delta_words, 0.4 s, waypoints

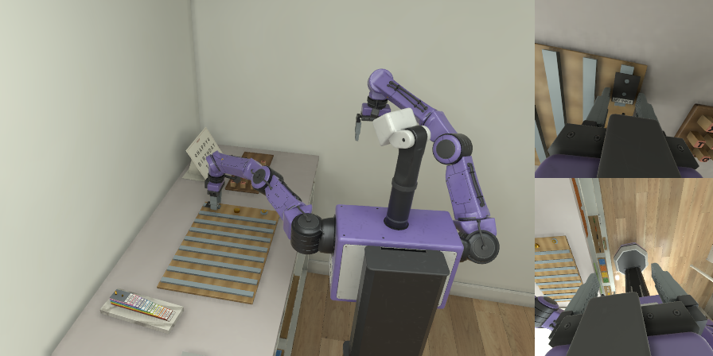R 385 729 1431, 0 100 0, 100 0 -9, 94. L -209 1119 1556, -6 100 1, 20 0 98, 47. Base. Camera 1998, 1 54 84, 100 -1 0

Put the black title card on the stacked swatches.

R right 0 L right 0 tipaway 0 close 13 B500500500
